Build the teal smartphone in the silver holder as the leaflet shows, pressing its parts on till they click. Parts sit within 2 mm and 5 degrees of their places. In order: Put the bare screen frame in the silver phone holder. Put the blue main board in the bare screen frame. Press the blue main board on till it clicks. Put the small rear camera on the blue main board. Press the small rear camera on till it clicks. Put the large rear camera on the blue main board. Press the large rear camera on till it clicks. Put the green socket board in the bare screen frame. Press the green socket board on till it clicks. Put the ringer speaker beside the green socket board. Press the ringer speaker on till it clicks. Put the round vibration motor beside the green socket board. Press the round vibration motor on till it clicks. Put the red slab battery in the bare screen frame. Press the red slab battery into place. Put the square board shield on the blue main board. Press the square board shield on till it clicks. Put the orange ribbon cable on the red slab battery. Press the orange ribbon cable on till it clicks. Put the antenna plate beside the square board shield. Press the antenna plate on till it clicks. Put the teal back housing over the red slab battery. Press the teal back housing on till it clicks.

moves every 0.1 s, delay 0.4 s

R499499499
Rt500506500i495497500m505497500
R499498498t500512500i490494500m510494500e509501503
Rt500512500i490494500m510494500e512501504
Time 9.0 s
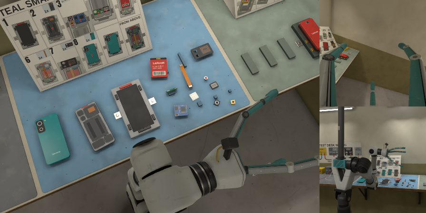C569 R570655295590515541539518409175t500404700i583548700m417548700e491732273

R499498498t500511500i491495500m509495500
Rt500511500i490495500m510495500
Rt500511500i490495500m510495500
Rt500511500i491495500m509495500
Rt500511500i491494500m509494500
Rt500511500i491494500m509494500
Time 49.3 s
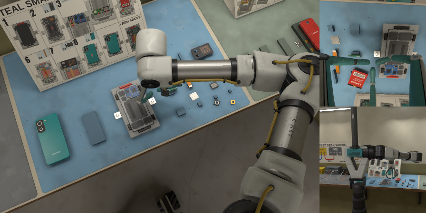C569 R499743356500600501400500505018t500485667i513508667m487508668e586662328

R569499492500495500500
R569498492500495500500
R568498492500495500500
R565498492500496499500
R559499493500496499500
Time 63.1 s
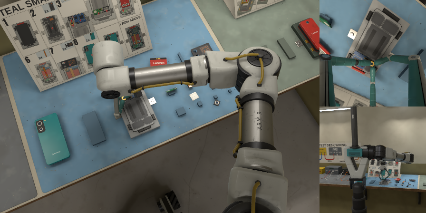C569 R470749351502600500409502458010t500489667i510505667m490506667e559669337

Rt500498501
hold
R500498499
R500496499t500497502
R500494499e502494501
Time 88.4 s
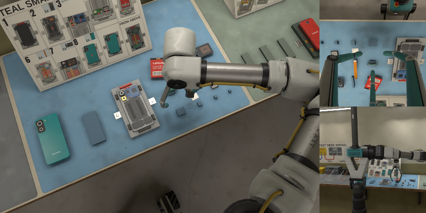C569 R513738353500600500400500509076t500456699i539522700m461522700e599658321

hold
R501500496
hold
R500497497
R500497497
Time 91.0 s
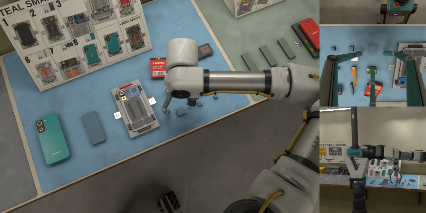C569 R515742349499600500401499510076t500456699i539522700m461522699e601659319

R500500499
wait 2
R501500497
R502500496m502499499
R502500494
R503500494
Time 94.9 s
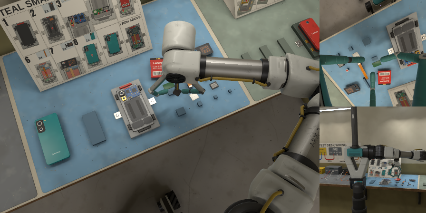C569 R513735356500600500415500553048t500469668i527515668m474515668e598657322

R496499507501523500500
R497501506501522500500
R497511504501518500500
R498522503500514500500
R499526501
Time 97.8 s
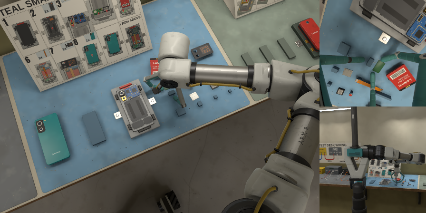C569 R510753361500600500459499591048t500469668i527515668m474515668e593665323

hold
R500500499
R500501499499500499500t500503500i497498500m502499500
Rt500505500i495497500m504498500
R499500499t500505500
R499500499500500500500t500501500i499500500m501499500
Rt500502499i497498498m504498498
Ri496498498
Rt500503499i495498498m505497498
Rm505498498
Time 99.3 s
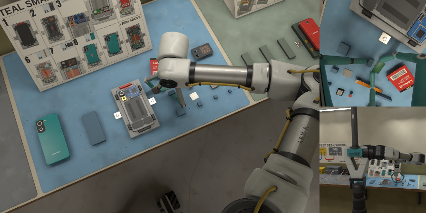C569 R510754361500600500459500591038t500477666i523512667m476512667e593665324

R499489499
R499492499
hold
hold
hold
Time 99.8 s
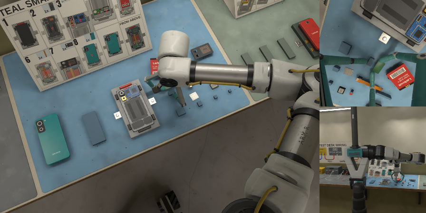C569 R511752361500600500459500591038t500477666i523512667m476512667e593665324

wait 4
R500498495
R501498492
R502498488
R503499487
R503500488
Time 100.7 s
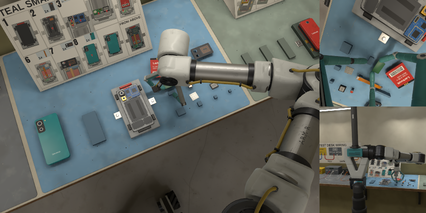C569 R510750361500600500459500591038t500477666i523512667m476512667e593664324

R502501490
R501501493
hold
Rt500499500i497500499m504500499
Rt500496501i500502500m501501500
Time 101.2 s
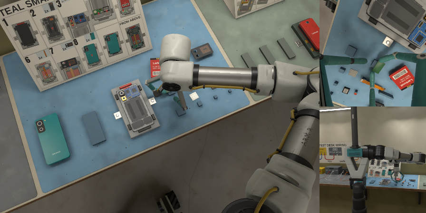C569 R512750357500600500459500591038t500477666i523512667m476512667e595664322

Rt500494501i502503500m499503500
hold
Rm498502500
Rt500497503i502501503m497501503
R500498499t500497506i503501506m497501506
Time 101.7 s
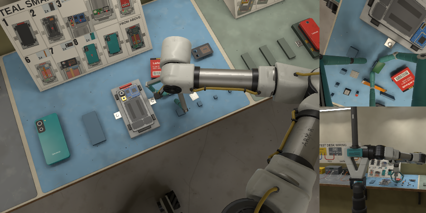C569 R512751356500600500459500591040t500474667i524513667m476513667e596664322

R500497499i502501505m498501505
R499495499
R499494499
hold
R500496499
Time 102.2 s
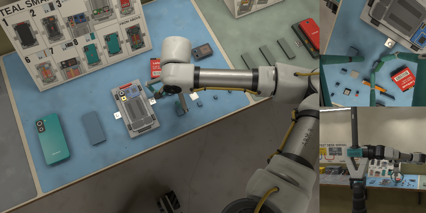C569 R512751356500600500459500591051t500468672i528516672m472516672e596664322

R500497499
hold
hold
hold
hold
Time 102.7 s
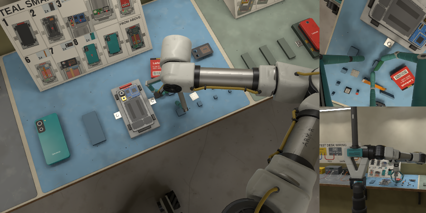C569 R512749356500600500459500591052t500468673i528516673m472516673e596664322

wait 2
R497498504
R494498510
R491499517
R490499521
R490499519
R493498515
R495497509e494497505
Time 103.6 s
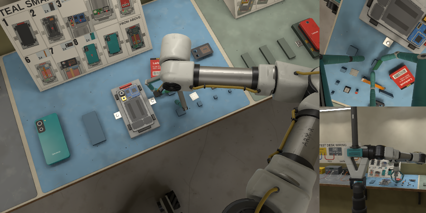C569 R511749357500600500459500591052t500468673i528516673m472516673e595664322

R497496506
R497496504
R497496504
R497496505
R496496506
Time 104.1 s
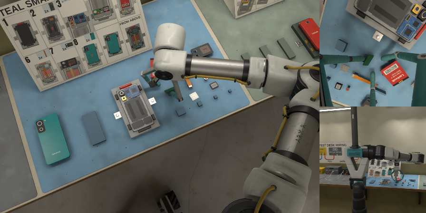C569 R508749364500600499459501591052t500468673i528516673m472516673e590665326

R496497506
R496499507
R496499506
R497499506t500502495i498499495m502499495
R498495502t500504498i495497498m505497498
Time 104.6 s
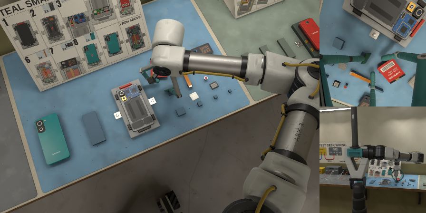C569 R507748367500600500459501591052t500468673i528516673m472516673e588664327

R501491496t500501496i499500496m501499496
R506488485
R510488476i502501498
R511490474m499501499
R509493478500499500500
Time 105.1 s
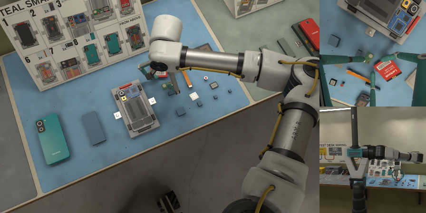C569 R506748370500600499459501591047t500470670i526515669m474515670e586664328

hold
R503497493
R501498497500500500500
hold
hold
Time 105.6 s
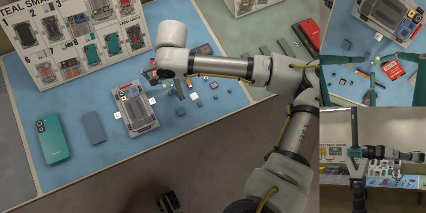C569 R509744363500600500459500591048t500470668i526515668m474515668e592662325

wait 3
R499503499
R498509499500501500500
R498518499
R498523499
R498522499
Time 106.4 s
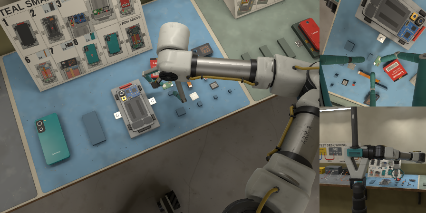C569 R510744361500600500459500591048t500470668i526515668m474515668e593662324

R499516499
R499508499
hold
hold
hold
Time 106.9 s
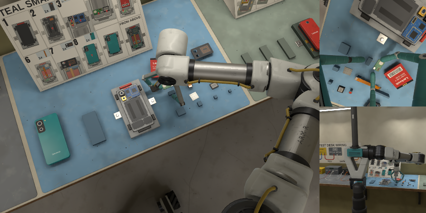C569 R509751361500600500459500591048t500470668i526515668m474515668e592665324

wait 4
R500500500500501500500
R500502500t500503500i498499500m502498500
Rt500505500i496498500m504497500
Rm504497500
Rt500501499i499499499m501500499
Rt500503498i496498498m504498498
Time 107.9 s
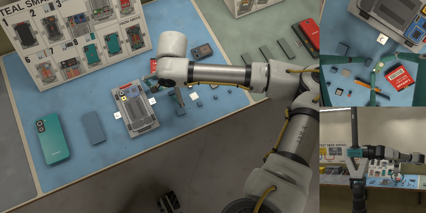C569 R509753361500600500460500591048t500470668i526515668m474515668e592666324

hold
hold
hold
Ri495498499m505499499
hold
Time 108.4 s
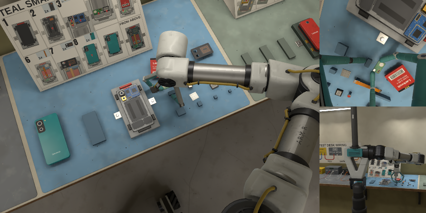C569 R509754361500600500460500592041t500473667i524513667m476513667e592666324

hold
Ri495499499
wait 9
Rm505500499
hold
hold
hold
hold
hold
Rt500501500
hold
hold
Ri495499498
hold
hold
hold
hold
hold
hold
hold
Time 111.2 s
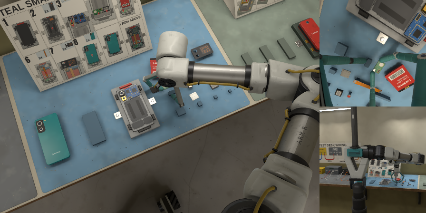C569 R509754361500600500460500592040t500475667i524513667m476513667e592666324

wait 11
Ri495500499
hold
hold
R500496499
R500493499i495500498
R500489499i494499498m506499498
R499485498
R495480493t500501499i496498498m505498498
R490476485e500491502
R481480471e498494503
R473488459e492500505
R466495449e488506507
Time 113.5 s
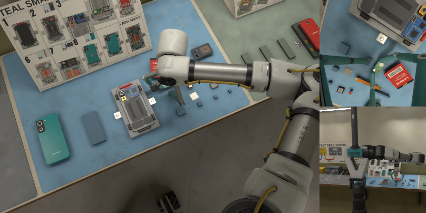C569 R509750361500600500460500592040t500475666i524513667m476513667e592665324

R464498446
R463498445500500501500
R464499445
R466500449
R470502455
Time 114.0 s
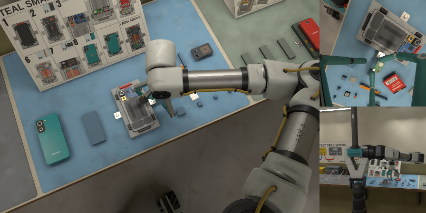C569 R500745348500600500460500592039t500476666i524512667m476512667e590664326

R480506469
R489510483
R496509493
hold
hold
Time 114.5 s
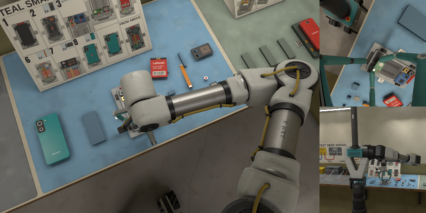C569 R487745327499600500460499592039t500476666i524512667m476512667e580670330

hold
hold
hold
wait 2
R499501499500499500500
R499502499
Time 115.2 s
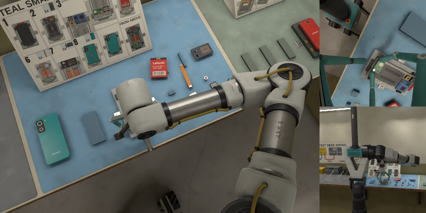C569 R485748325499600500460500592039t500476666i524512667m476512667e577673330

R499503499
R499503499500499500500
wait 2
Rt500499500i497500499m503500499
Rt500496501i500502500m500502500
Rt500494502i502503501m498503501
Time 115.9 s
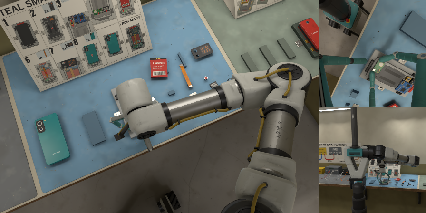C569 R485749325499600500459500591039t500476666i524512667m476512667e577673330

Rm497503501
Rm497503501
Ri502502500
R500498499i501501500m498502501
R500496499m498502501
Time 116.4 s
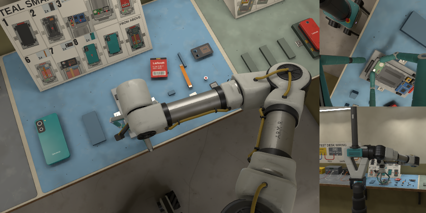C569 R485750325499600500459500591043t500471667i525514667m476513667e577674330

R500494499i499499500
R499492499m500500501
Rm501499500
hold
hold
R500498499
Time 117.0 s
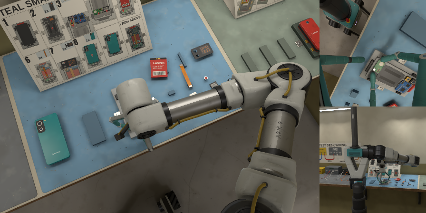C569 R485749325499600500459500591048t500470668i526515668m473516668e577673330

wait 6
Rt500505500i496497500m504497500
R499499499
Rt500505500i496497500m504497500
Rt500505500i495498500m505498500
Rt500505500i495498500m505498500
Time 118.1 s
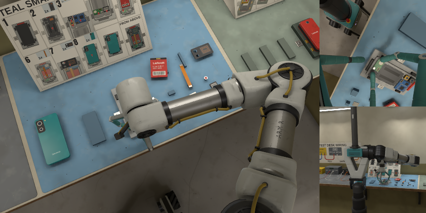C569 R485747325499600500459500591047t500470668i526515668m474515668e577673330

Rt500505500i495498500m505498500
Rt500505500i496497500m504497500
Rt500505500i496497500m504497500
Rt500505500i496497500m504497500
Rt500505500i496498500m505497500
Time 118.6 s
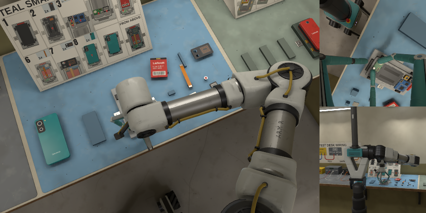C569 R485747325499600500459500591029t500479668i518510668m482511668e577673330

Rt500505500i496498500m505498500
Rt500505500i496498500m505498500
Rt500505500i496498500m504497500
Rt500505500i496498500m504497500
Rt500505500i496498500m504497500
